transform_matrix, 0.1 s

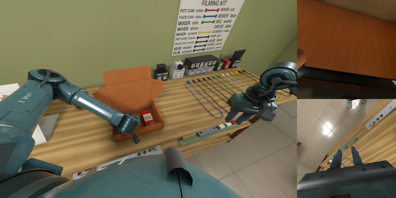R 413 -277 163, -1 0 -100, 3 100 -1, 30. L 398 198 28, 54 32 -78, -50 87 1, 66. Base. Head 12 44. Camera 110 17 511, 70 15 -70, 21 -98 0
right matrix: -1.000 0.026 -0.006 0.413 0.026 1.000 -0.005 -0.277 0.006 -0.005 -1.000 0.163; gripper: 0.030
left matrix: -0.679 -0.500 0.538 0.398 -0.385 0.866 0.319 0.198 -0.626 0.009 -0.780 0.028; gripper: 0.066
base: 0.000 0.000 0.000
head: 0.214 0.770

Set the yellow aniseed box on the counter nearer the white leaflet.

right matrix: -1.000 0.025 -0.006 0.412 0.025 1.000 -0.005 -0.277 0.006 -0.005 -1.000 0.163
left matrix: -0.697 -0.522 0.492 0.396 -0.420 0.853 0.310 0.197 -0.582 0.009 -0.813 0.075
